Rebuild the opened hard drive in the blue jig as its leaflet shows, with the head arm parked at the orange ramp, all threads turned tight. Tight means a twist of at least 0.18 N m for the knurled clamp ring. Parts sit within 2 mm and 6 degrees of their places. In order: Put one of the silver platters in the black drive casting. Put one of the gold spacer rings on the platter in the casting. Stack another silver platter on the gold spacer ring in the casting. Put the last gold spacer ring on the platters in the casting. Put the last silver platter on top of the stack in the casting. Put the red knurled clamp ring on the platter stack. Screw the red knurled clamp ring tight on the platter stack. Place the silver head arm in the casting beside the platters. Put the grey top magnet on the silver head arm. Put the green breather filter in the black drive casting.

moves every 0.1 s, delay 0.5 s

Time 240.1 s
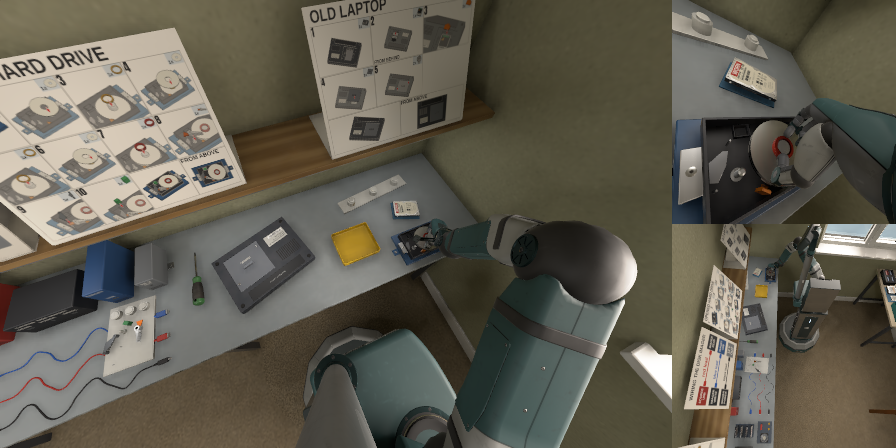C562 R585693338490599505546500589016t511526606i517568608m507545563e566563270 E568562

R503503497508514509500
R504503496506510507500
R504503496503506504500
R503503495501503502500
hold
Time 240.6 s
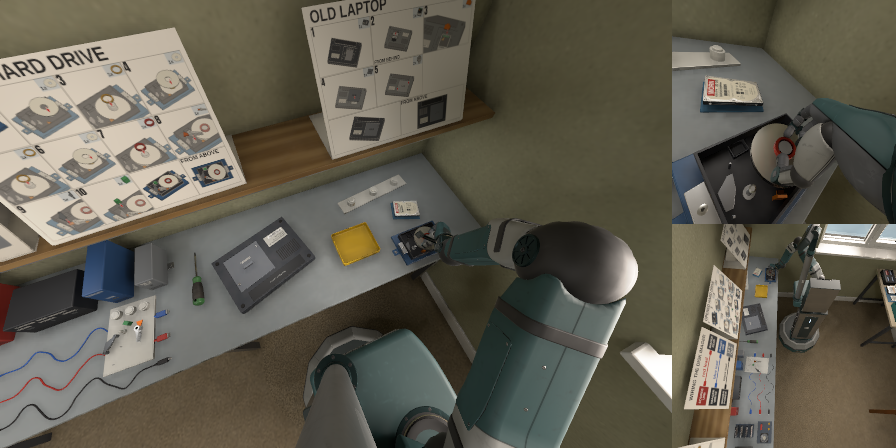C562 R584693339476594523569499572016t515525606i517568608m507545563e567564270 E568562

Rt502514495
hold
Rt501507498i501492497
Rt499500500i500499500
Rt500497500i500502500
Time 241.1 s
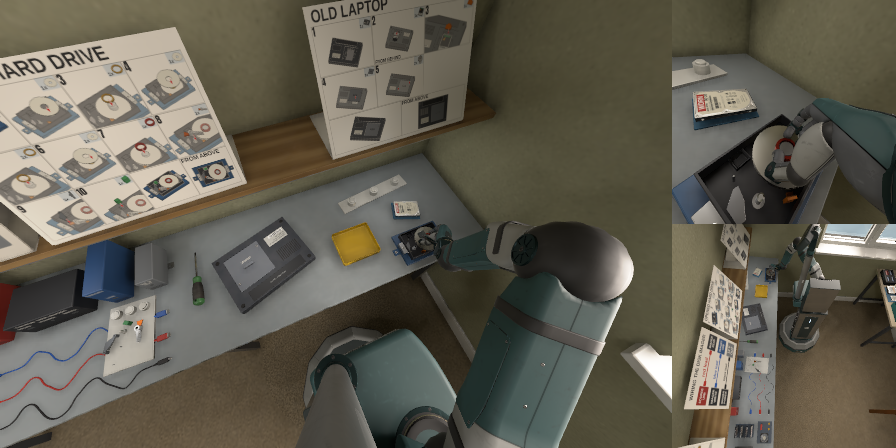C562 R584693339473591532575499566014t519526606i517567608m507545563e568565271 E568562

Rt499495501i499504500
R502501498t499490501i499510499m500499503
R500500500t497493500i498510499m500499506
Ri499505499m500500506
Rm500500506
Ri500498500m500500505
Rm500500504
hold
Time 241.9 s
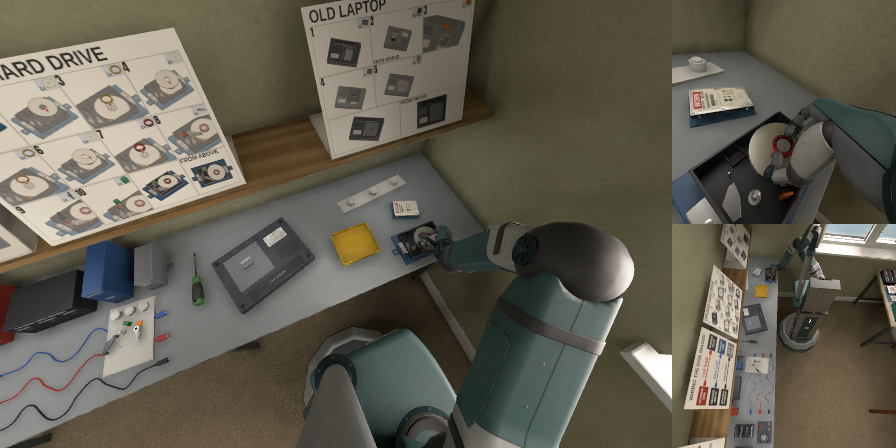C562 R585693338473591531576500565025t519519607i517575608m507544565e568565271 E568562

hold
R500498500i500501500
R500494500
R500489500t499499500
R500484499
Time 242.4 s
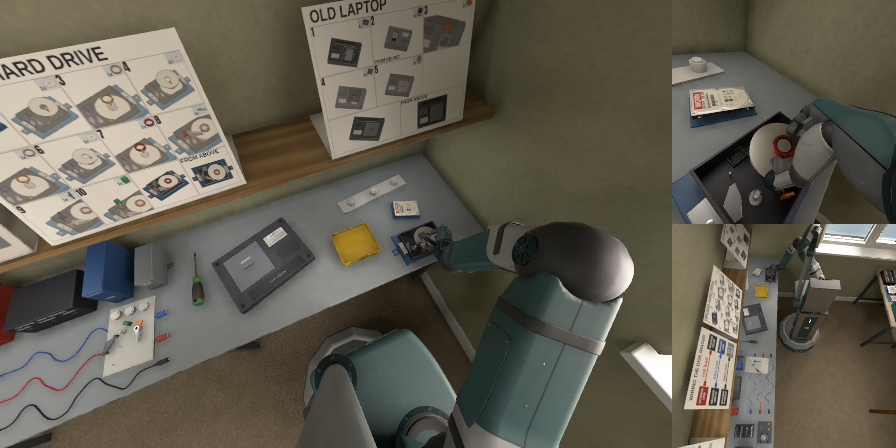C562 R585693338473591531576500565028t517517607i516576608m507544573e568565271 E568562

R501484499
R501488500
R500494500
R500498500
hold
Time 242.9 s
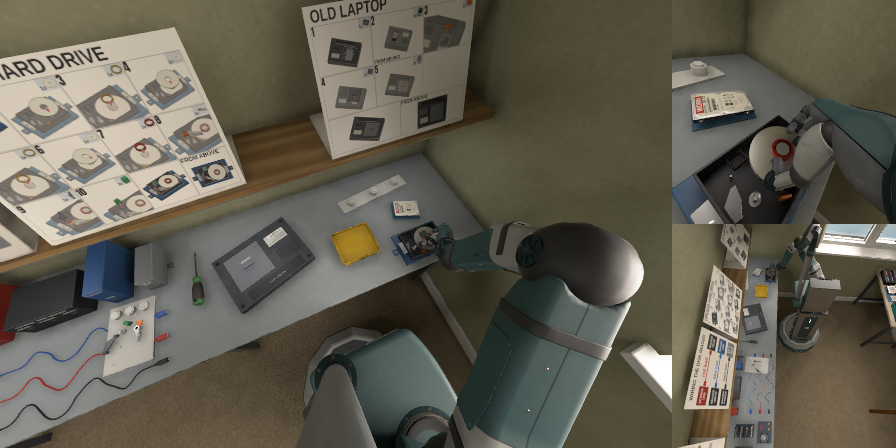C562 R585688338473591531576500565029t516516607i516577608m507544574e567561269 E568562

hold
Rt501500501i500501502
Rt502496508i499507510
Rt503487515i499517516
R499500500t497478515i499522513
Rt498478508i501516506
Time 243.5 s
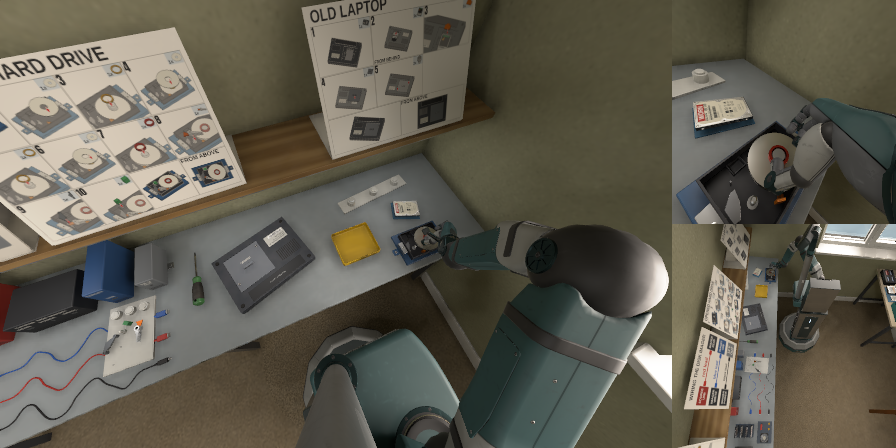C562 R585686338473591531576500565030t516516607i516578608m507544574e567559267 E568562

Ri501507500
Rt500493498i501503499
hold
hold
hold
hold
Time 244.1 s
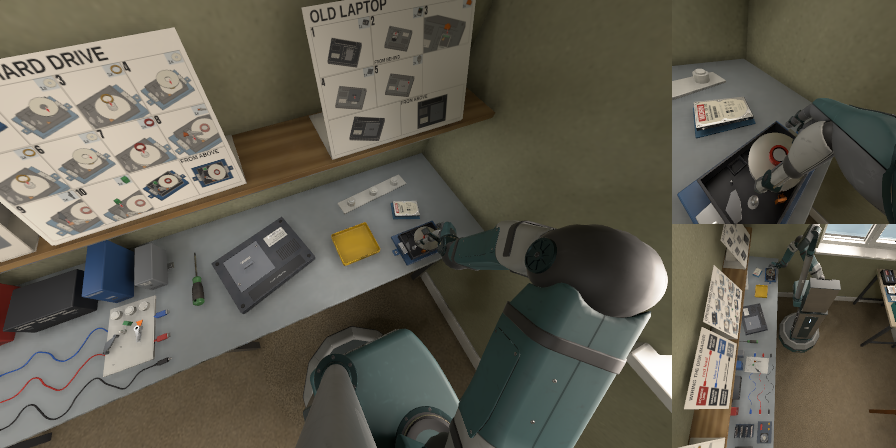C562 R585686338473591531576500565068t516490624i515601625m507544574e567559267 E568562

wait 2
R501499505500499499500t499515502i499492501
R502498512499497498500t499518502i499488501
R503497522497494496500t500516501i500491500
R504496529496491494500t500512500i500496498
R504495533496490493500t500513500i500494499
R504495532497491494500t500513500i500490500
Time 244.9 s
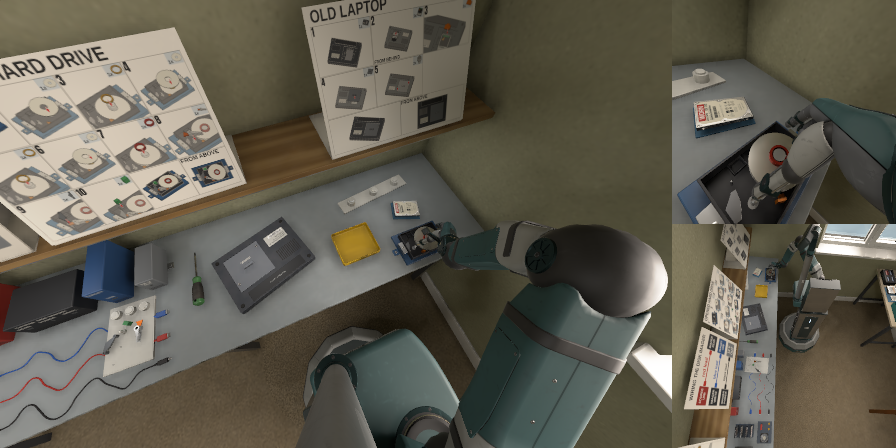C562 R585686339473591531575500566066t515491623i515599626m507544574e567559267 E568562

R503496525497493495500t500511500i500488500
R502498516498495497500t500509500i500489500
R501498508t500507500i500488500
R501499502t501503499i501493499
R501500500501500499500t500502500i500495500
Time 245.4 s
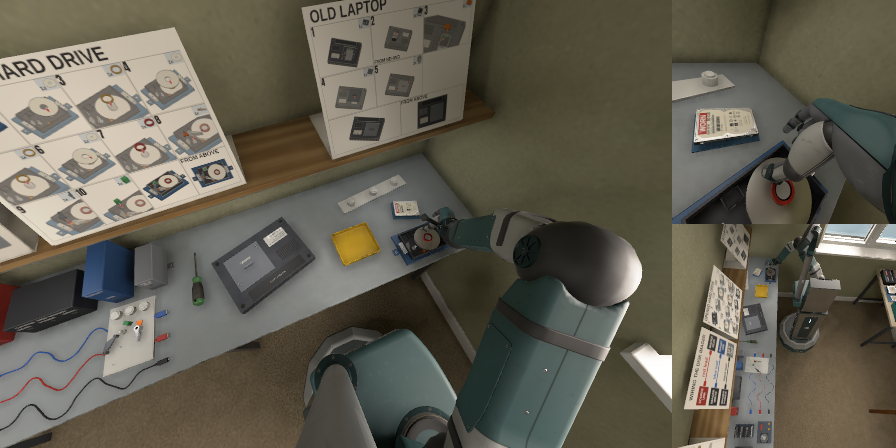C562 R587684353478595522565497576034t515515625i515584626m507544574e566563271 E568562

Rt501506499i501493499
R500500500500500500500t501514496i502485496m500500497
Rt500503499i500496499m499500500
Rt499495501i498506501m500500501
R501500499i498509502m500500502
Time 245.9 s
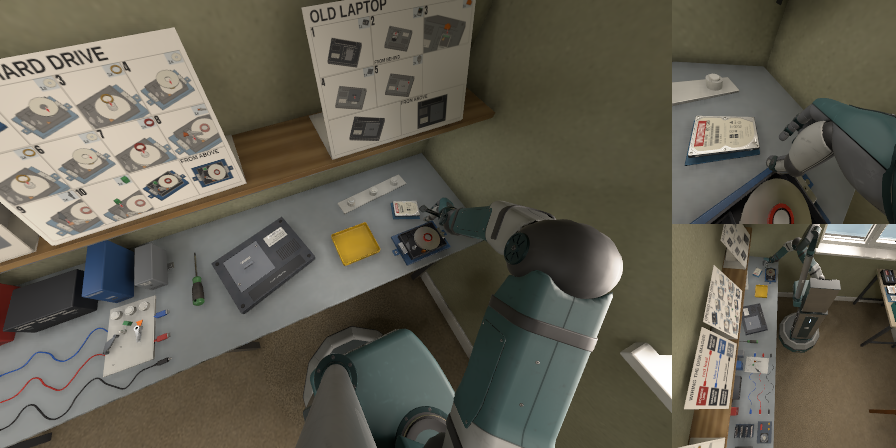C562 R588684358480596519561497579017t515525624i516569625m507544574e566565272 E568562

Ri499505501 B498500501
B494500501
B489500500
B484500500
B479500500
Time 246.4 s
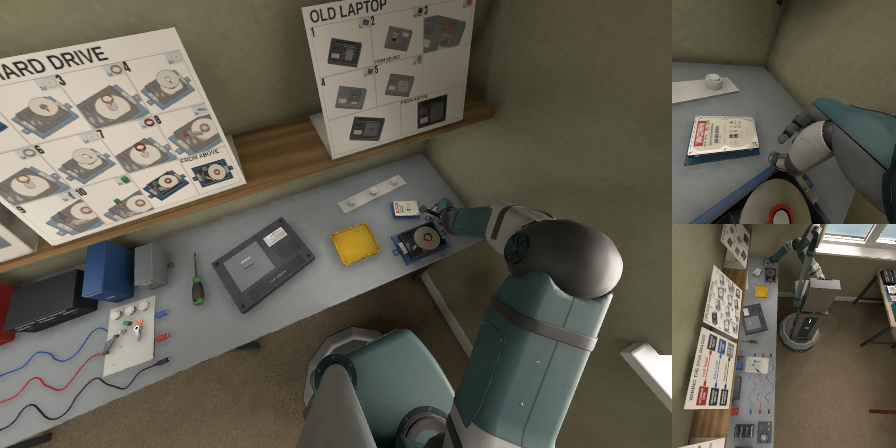C562 R588684358480596519561497579013t515527624i515566625m506544574e566565272 E568562

B475500500
B470500500
B466500500
B462500499
B458500499
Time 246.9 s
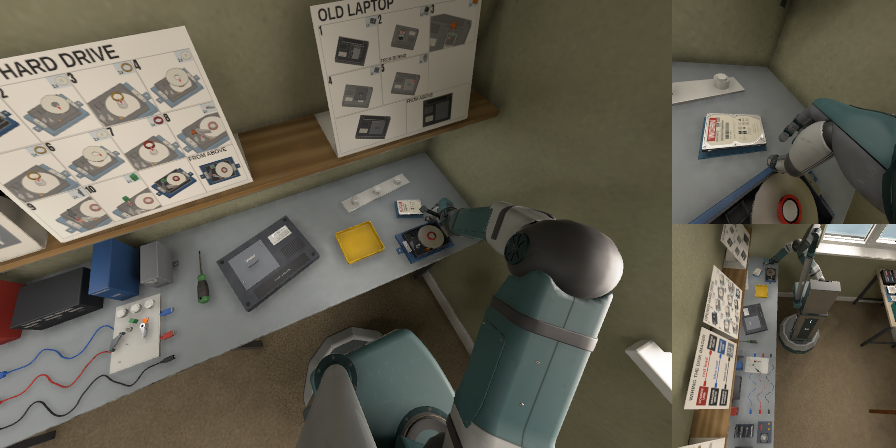C562 R588684357480596519561497579015t515526624i515568625m506544574e566565272 E568562

B453500500
B449500500
B446500500
B443500500
B440500500
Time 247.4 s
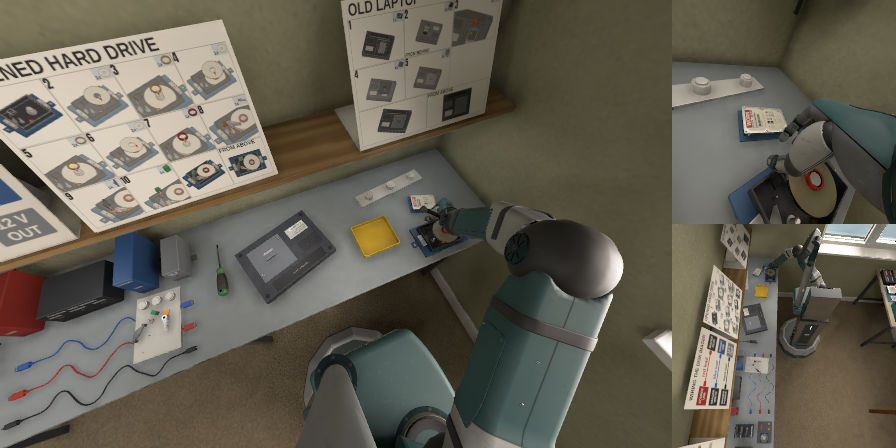C562 R588684357480596519561497579015t515526624i515568625m506544574e566565272 E568562

B437500500
B434500500
B431500499
B429500499
B428500500
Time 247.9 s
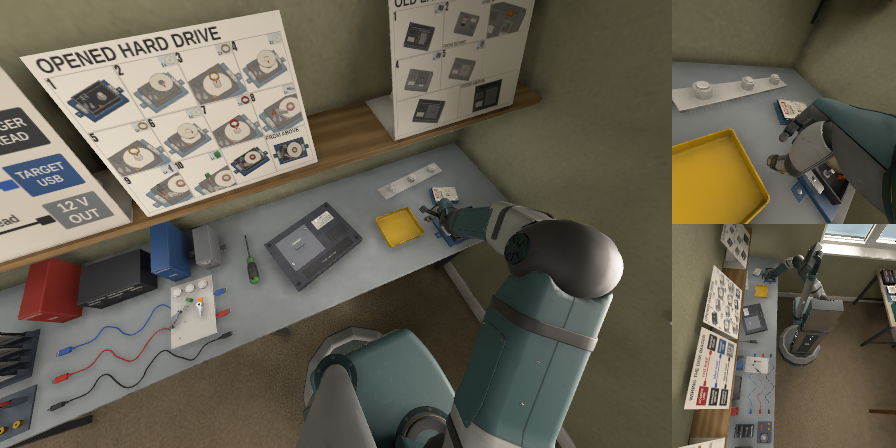C562 R588684357480596519561497579015t515526624i515568625m506544574e566565272 E568562

B426500500
B425500500
B424500499
B423500500
B423500500
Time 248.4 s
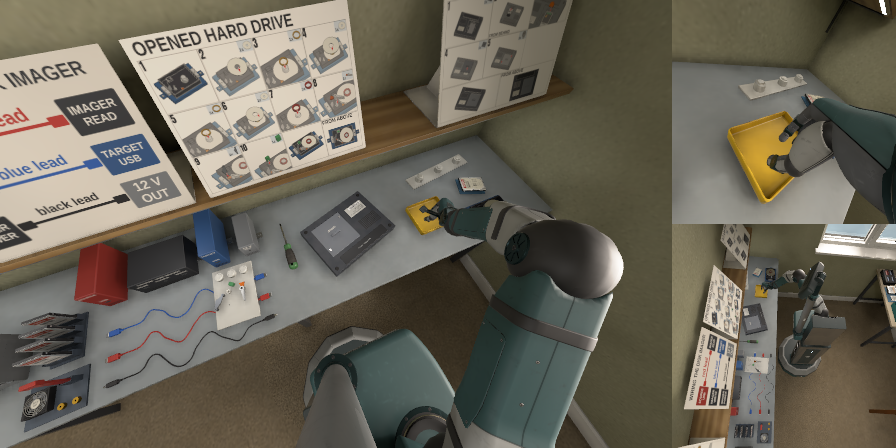C562 R588684357480596519561497579015t515526624i515568625m506544574e566565272 E568562

B422500500
B422500499
B423500499
B424500500
B425500500
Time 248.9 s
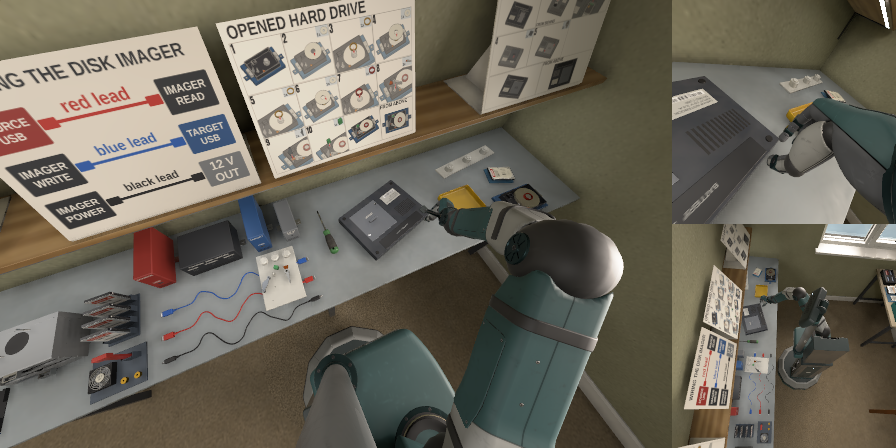C562 R588684357481596519561497579015t515526624i515568625m506544574e570565273 E568562

B426500500
B427500500
B429500500
B432500499
B434500499
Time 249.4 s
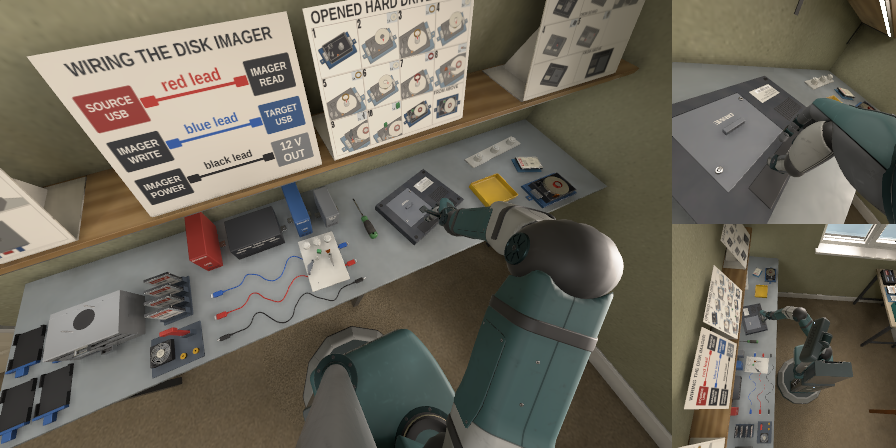C562 R588684357481596519561497579015t515526624i515568625m506544574e566565272 E568562

B437500500
B440500500
B443500500
B446500500
B450500500
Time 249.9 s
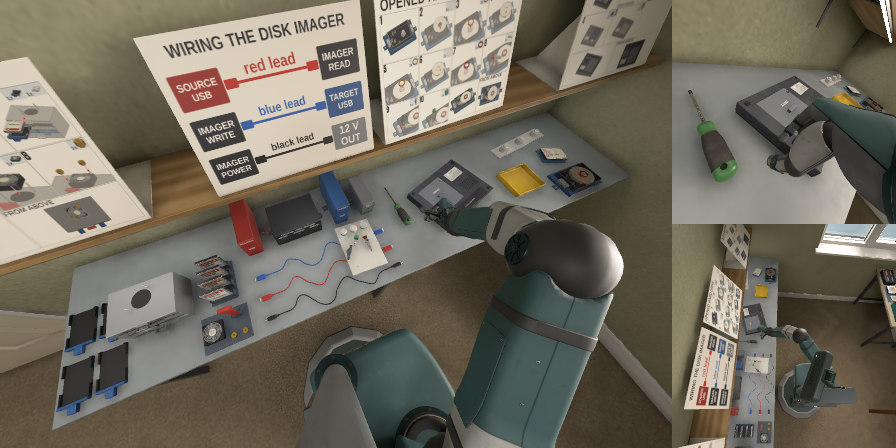C562 R588684357481596519561497579015t515526624i515568625m506544574e566565272 E568562

B453500499
B457500499
B461500500
B466500500
B470500500
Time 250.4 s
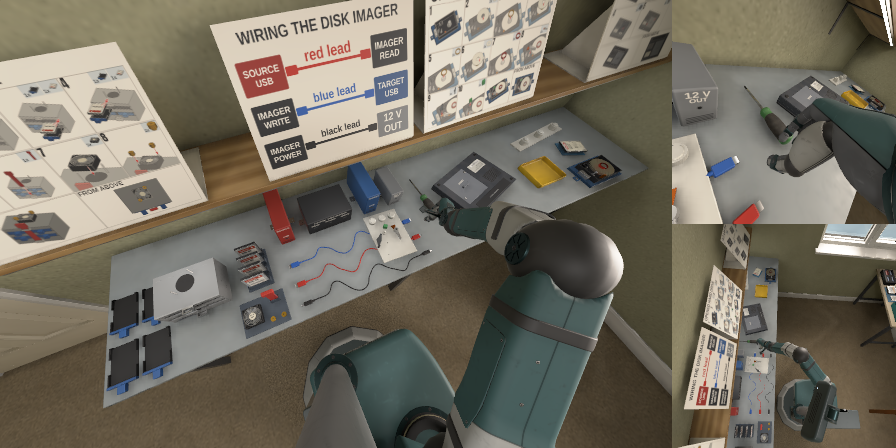C562 R588684357481596519561496579015t515526624i515568625m506544574e569565273 E568562

B475500500
B479500500
B483500500
B488500500
B493500500
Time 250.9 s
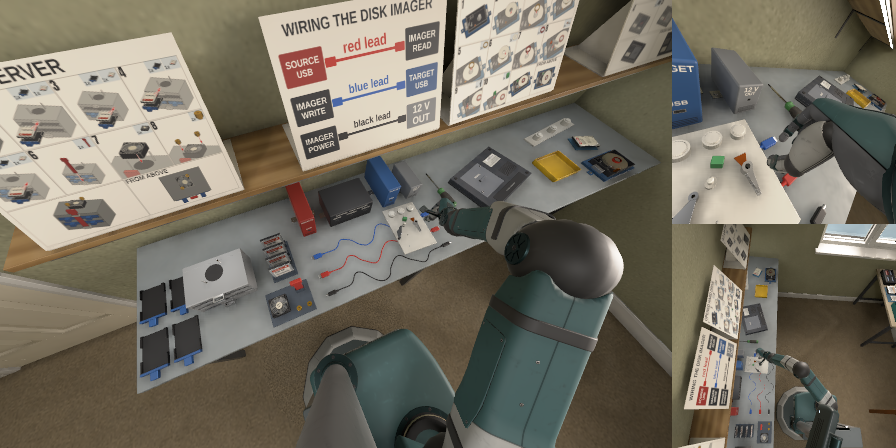C562 R588684357481596519561496579015t515526624i515568625m506544574e566565272 E568562

hold
hold
R501503501
R501507502500501501500
R501512504501501501500
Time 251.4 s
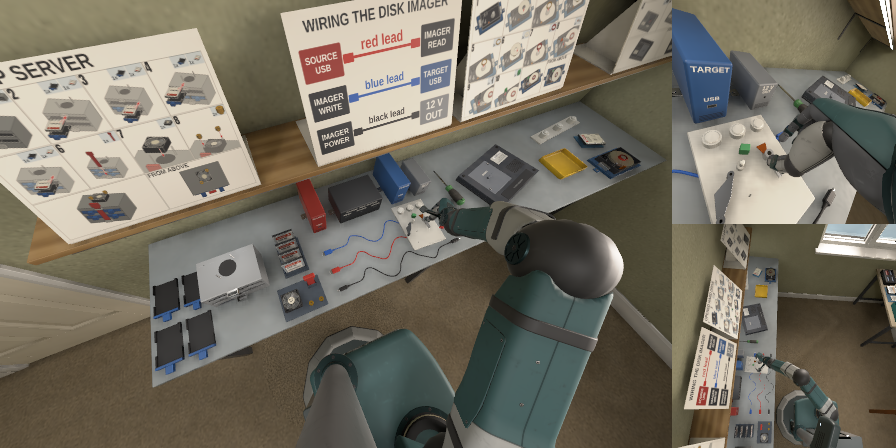C562 R588684357481596519561496579015t515526624i515568625m506544574e566565272 E568562

R501515505501501501500
R501515503501501501500
R501513502
R501509501
R501506500
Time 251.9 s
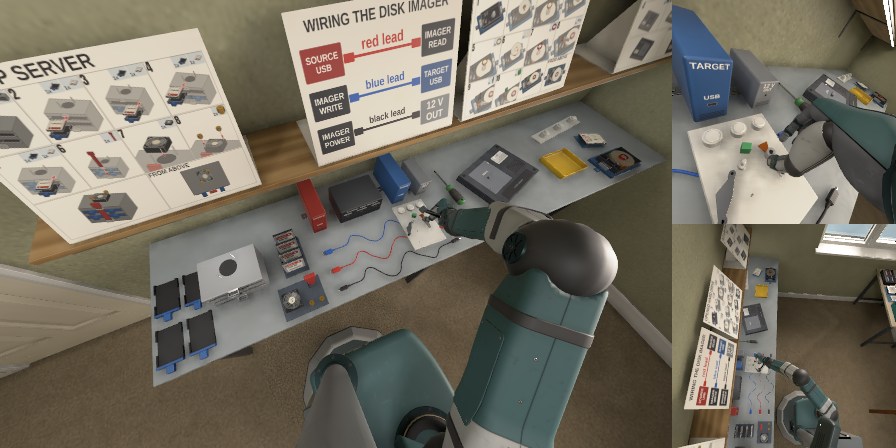C562 R588686358480596520562497578015t515526624i515568625m506544574e567567273 E568562

hold
hold
hold
hold
hold
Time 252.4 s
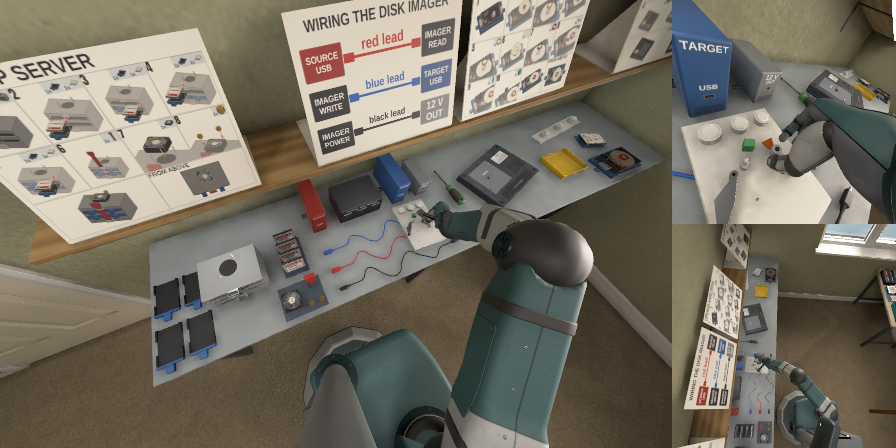C562 R589693360480596521563497578015t515526624i515568625m506544574e568572276 E568562

R499500499
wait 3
Rt500504500i500496500
hold
Rt500504500i500496500
Rt500504500i500496500
Ri500496500
Rt500503500i500496500
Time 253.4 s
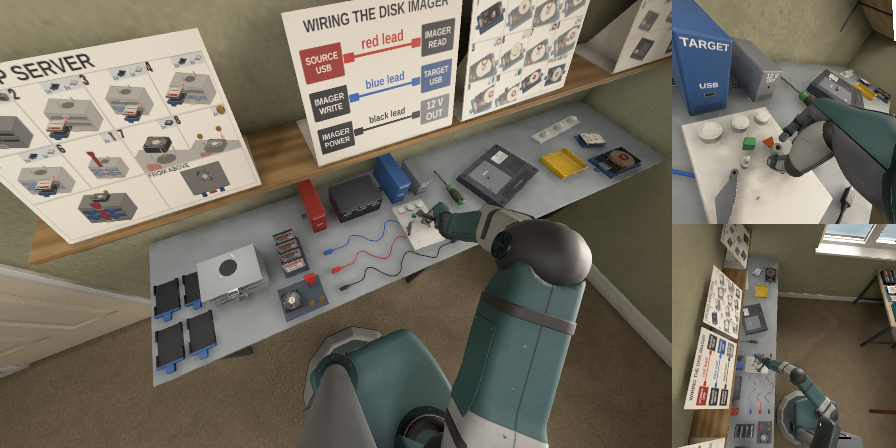C562 R588693359480596521563496578015t515526624i515568625m506544574e568572276 E568562

Rt500503500i500495500
Rt500504500i500499500
Rt500502499i500497499m500500499
Rm500500498
Rt500503499i501495499m500500497
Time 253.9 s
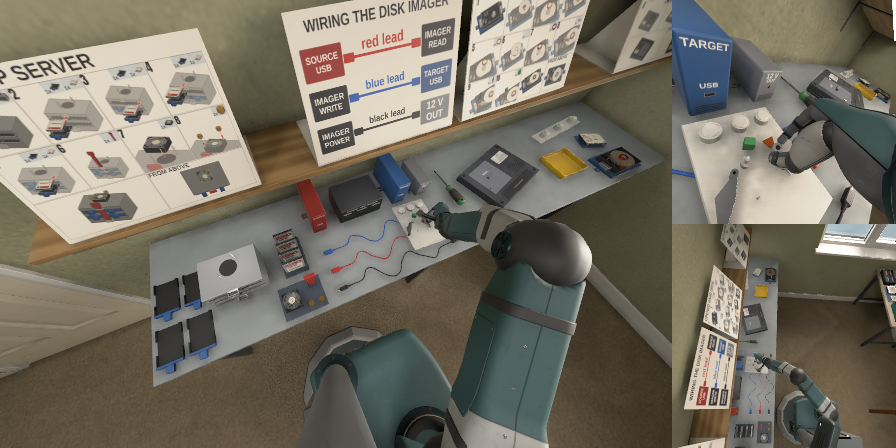C562 R588693359480596521563496578006t515532624i515561625m506544574e568572276 E568562

Rm500500497
hold
hold
R500499500499498498500
R499499501497495496500
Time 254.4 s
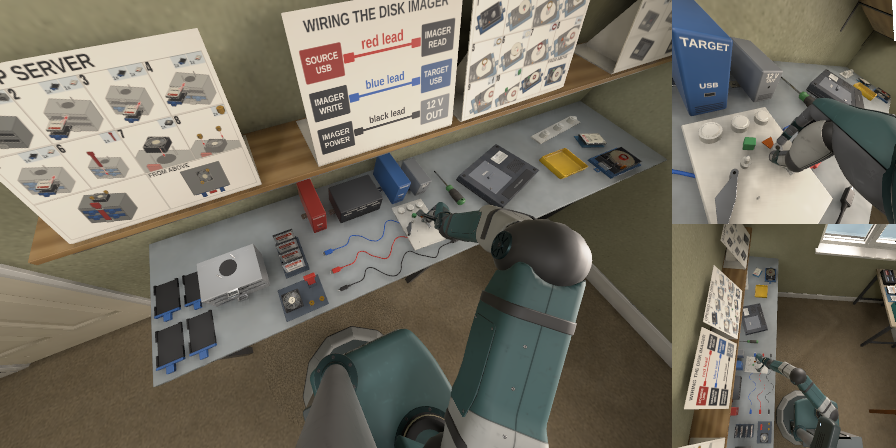C562 R588693359480596521563496578004t515533624i516560625m506544573e568572276 E568562

R499500502495491493500
R499500502494487491500
R498500501494485490500
R498500501494485489500
R498500502495485489500
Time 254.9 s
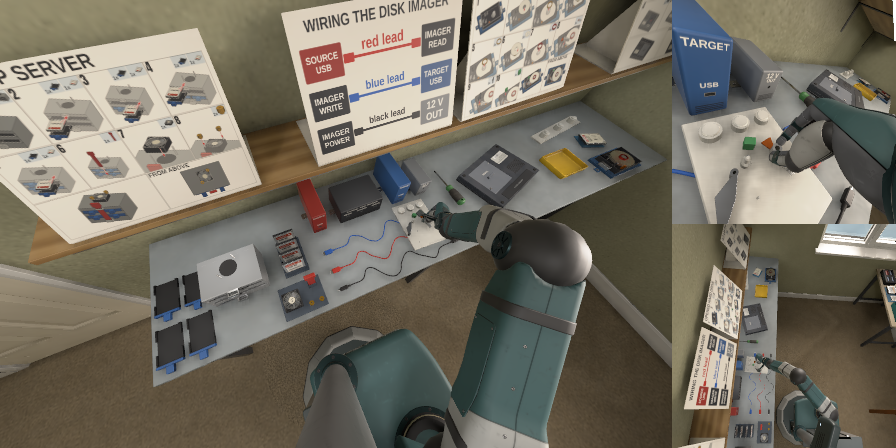C562 R588693359481596519561496579004t515532624i516559626m507544570e567572276 E568562

R498500501496486490500
R498500501497488492500
R498500500498492494500
R499500500499496497500
hold
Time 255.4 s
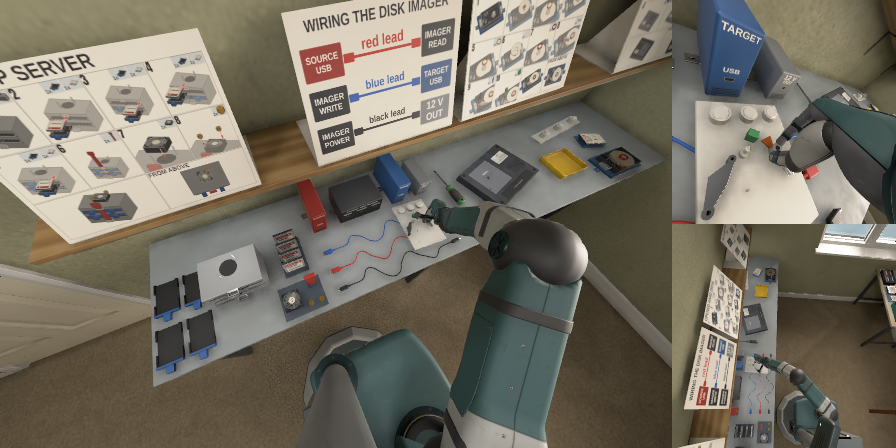C562 R588693360495600506539496592004t515533624i516559626m507544570e566573277 E568562

hold
R500496500t502506499i501495499m500500499
R500492500t502510497i501491497m500500498
R500485500t503514496i502487495m500500497
R498480498t502514496m500500497
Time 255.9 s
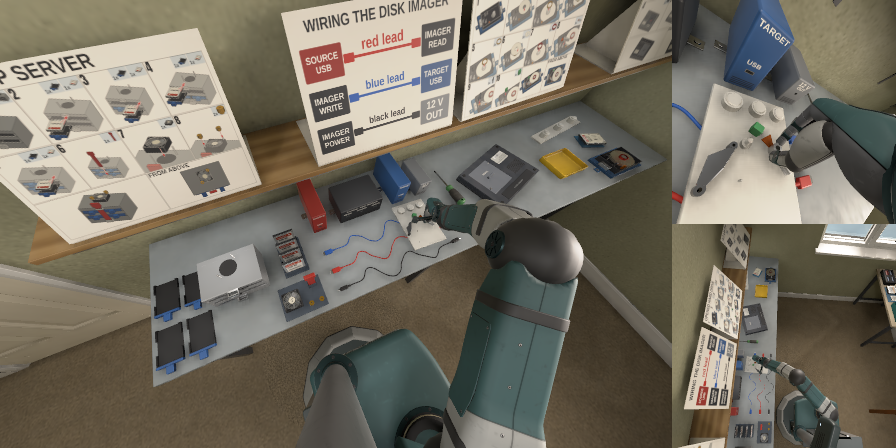C562 R588693360505600502524497597004t515533624i516559626m507544570e566573277 E568562

R492480493500499500500m500500497
R484483487500498500500m500500497
R473487478500496500500m500500497
R464489472500495500500
R460491468500494500500
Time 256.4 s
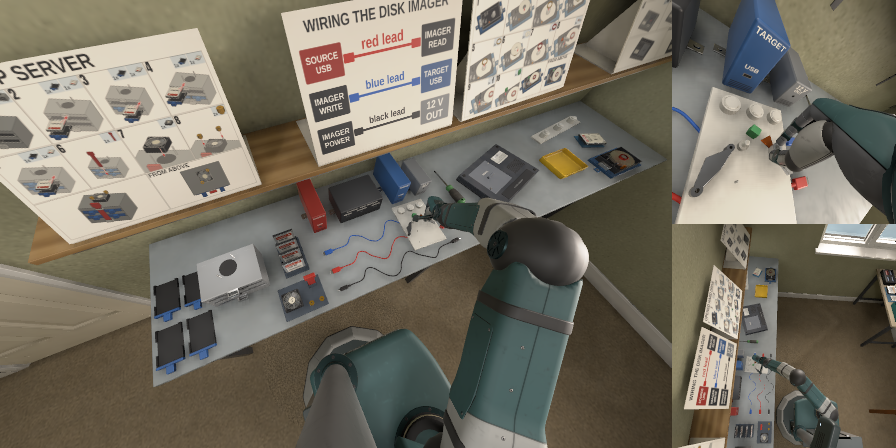C562 R588688360505600502524497597003t516534624i516558625m507544568e565568274 E568562

R459493467499493500500
R458494467499493500500
R457495468499493500500
R457497468499492500500
R457500467499491500500t501513496m500501499
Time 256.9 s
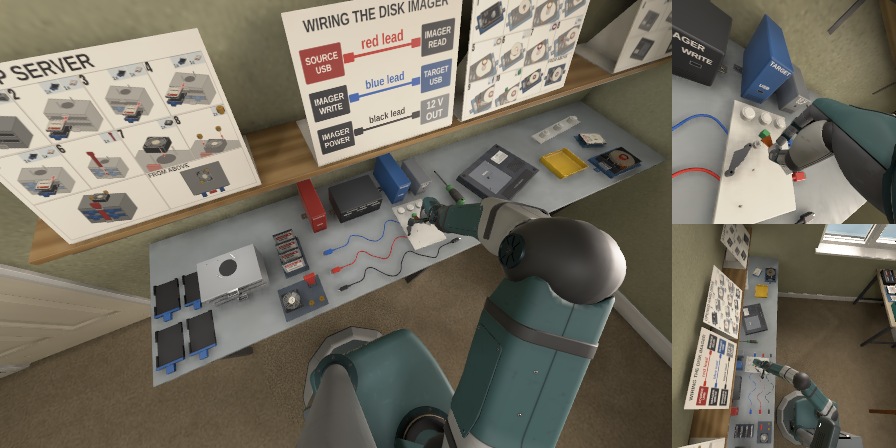C562 R575681350505600503518496598002t516534624i516558625m507544564e558557268 E568562

R457503467500491500500
R457504467500491500500
R458503468499490500500
R460503469499490500500
R468503476499492501500
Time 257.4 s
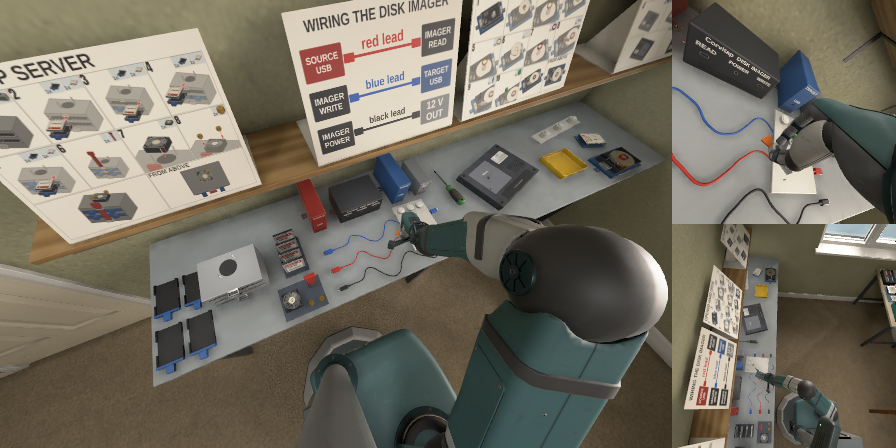C562 R554678332505600503504496600002t516534624i516558625m507544564e549548260 E568562

R478502484500495501500
R488501492
hold
R498500500
hold
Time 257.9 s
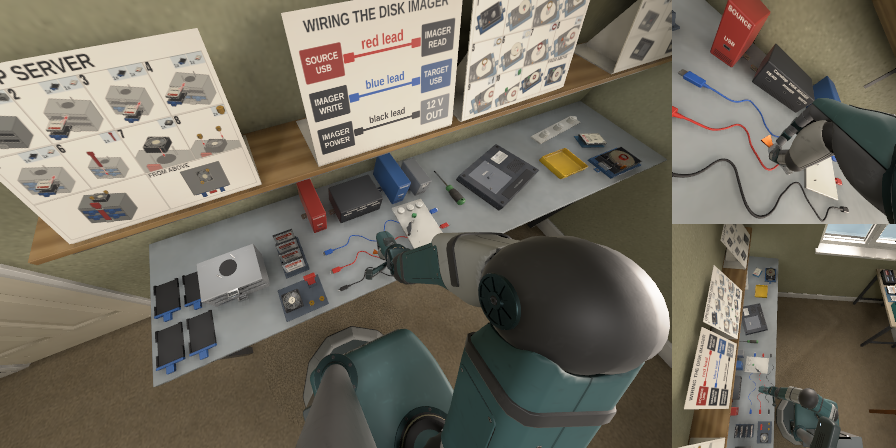C562 R534680315505600504487497599003t516534624i516558625m507545563e540545256 E568562

R499500500
hold
hold
R499500500
hold
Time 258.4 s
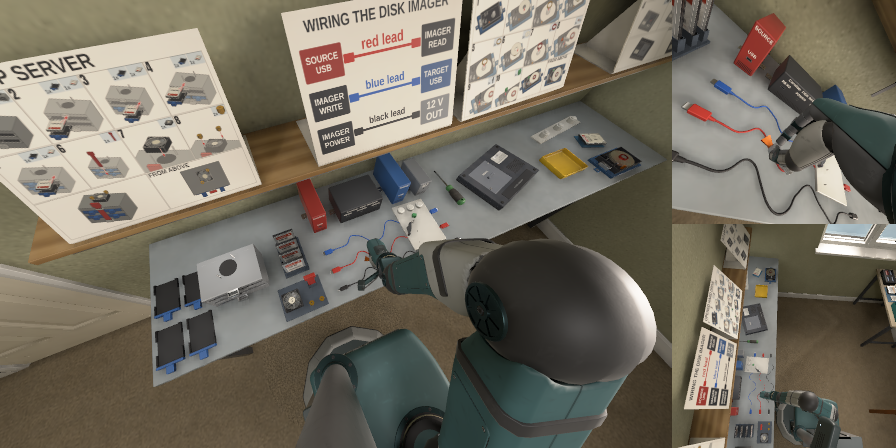C562 R530680313504600504484496599003t516534624i516558625m507545563e538544256 E568562

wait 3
B503500500
B508500500
B512500500
B516500500
B520500500
B525500500
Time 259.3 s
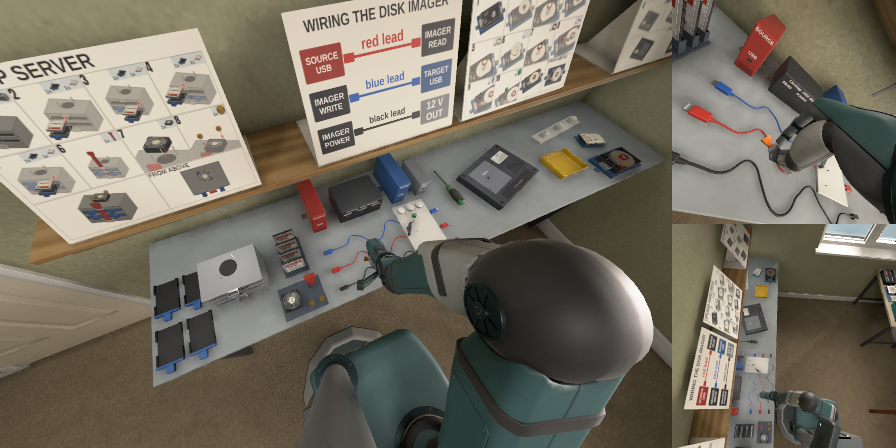C562 R529680313504600504484496599003t516534624i516558625m507545563e539545256 E568562

B529500500
B532500500
B536500500
B540500500
B543500500
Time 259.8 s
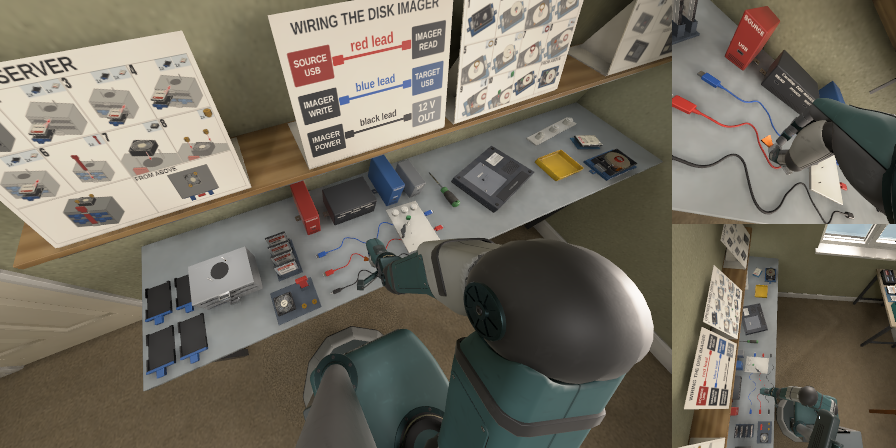C562 R529680313504600504484496599003t516534624i516558625m507545563e537544255 E568562

B546500500
B550500501
B554500501
B557500500
B559500500
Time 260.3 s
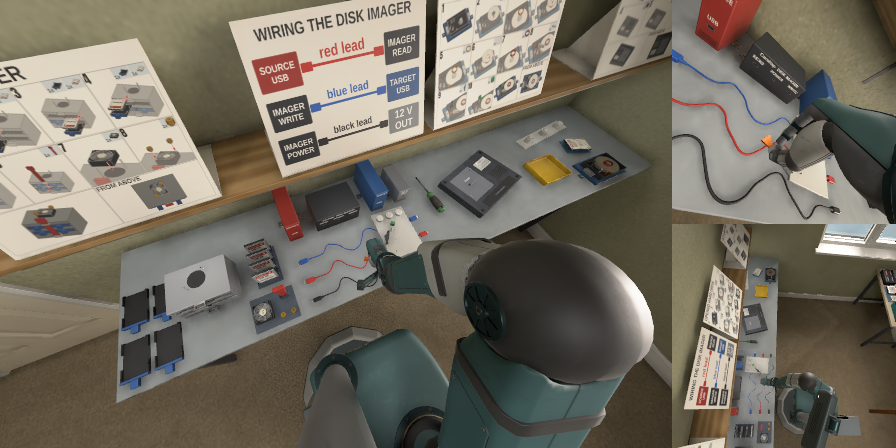C562 R529680313504600504484496599003t516534624i516558625m507545563e538545256 E568562

B561500500
B564500500
B566500500
B569500501
B570500501
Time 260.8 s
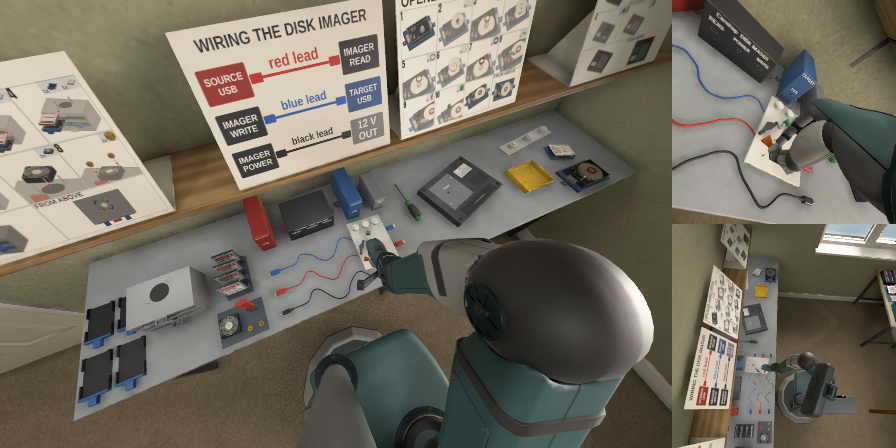C562 R529680313504600504484496599003t516534624i516558625m507545563e535545255 E568562

B572500500
B574500500
B576500500
B577500501
B577500500
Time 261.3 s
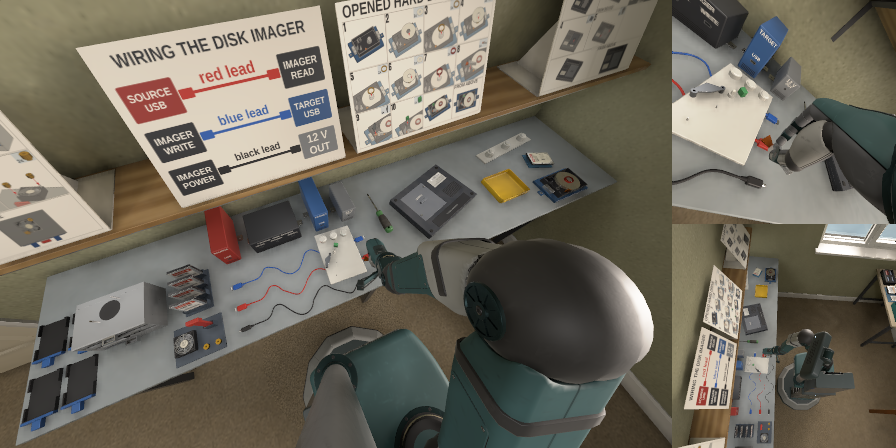C562 R529680313504600504484496599003t516534624i516558625m507545563e538544256 E568562

B577500500
B578500500
B578500501
B579500501
B579500500
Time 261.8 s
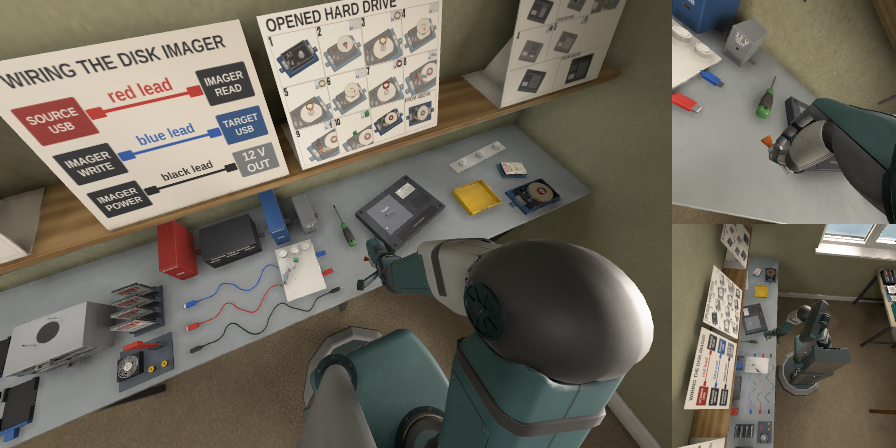C562 R529680313504600504484496599003t516534624i516558625m507545563e538545256 E568562

B578500500
B576500500
B575500501
B575500501
B573500500
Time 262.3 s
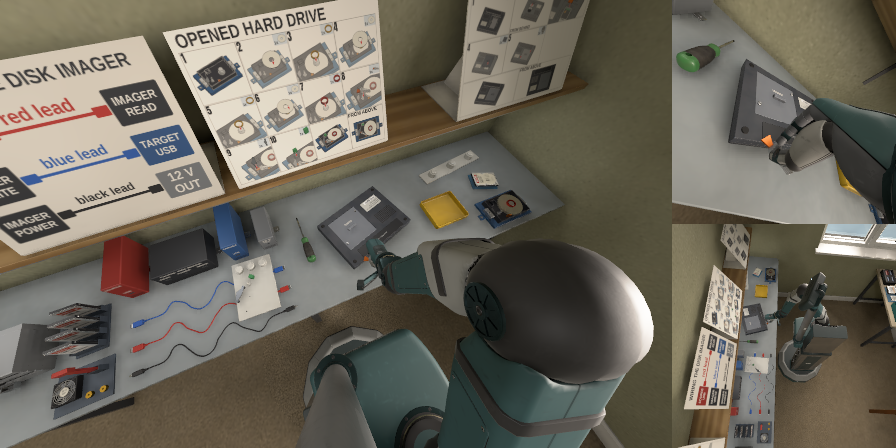C562 R529680313504600504484496599003t516534624i516558625m507545563e538544256 E568562

B572500500
B570500500
B568500500
B565500500
B563500501
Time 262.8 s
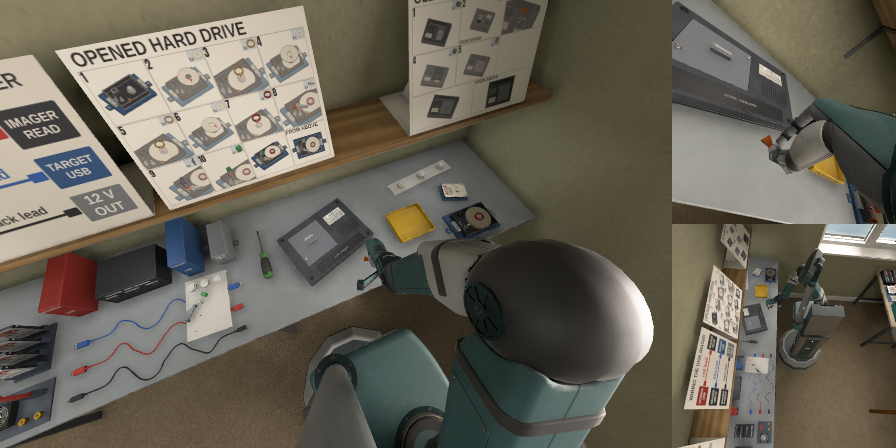C562 R529680313504600504484496599003t516534624i516558625m507545563e535545254 E568562

B560500501
B558500500
B555500500
B552500500
B548500500
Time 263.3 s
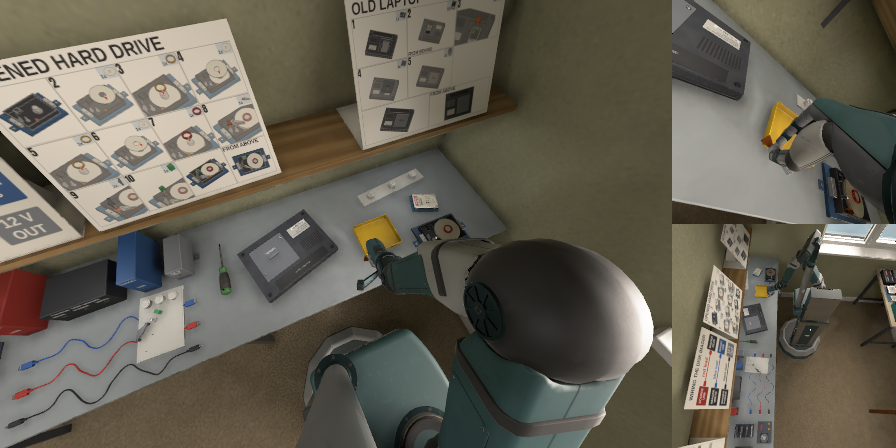C562 R529680313504600504484496599003t516534624i516558625m507545563e538545256 E568562

B545500500
B542500500
B538500500
B534500500
B531500500
